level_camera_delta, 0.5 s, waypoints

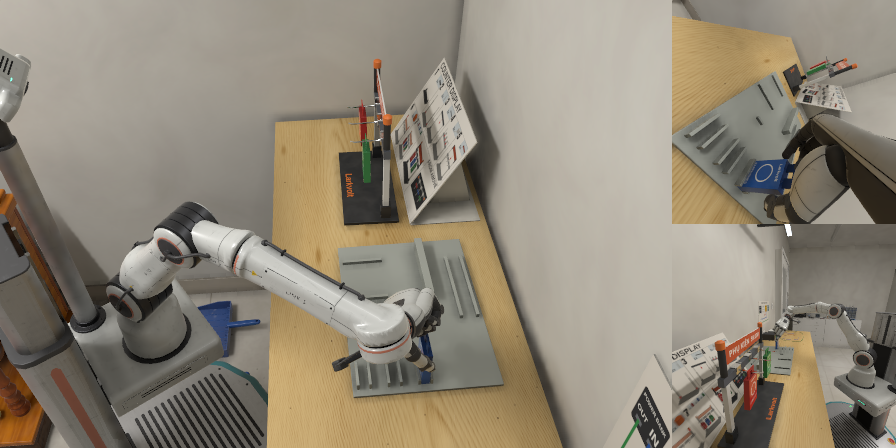R 145 1064 762, 49 87 4, -8 0 100, 45, tips 21 21 177, 21 112 178, 9 62 106, -14 57 94, -31 55 84. Base. Camera 1168, -2 68 73, 100 3 0

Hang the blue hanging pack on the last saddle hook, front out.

R500500500500500500488t500508500i500490500m500500500r500500500l500500500 B500500500
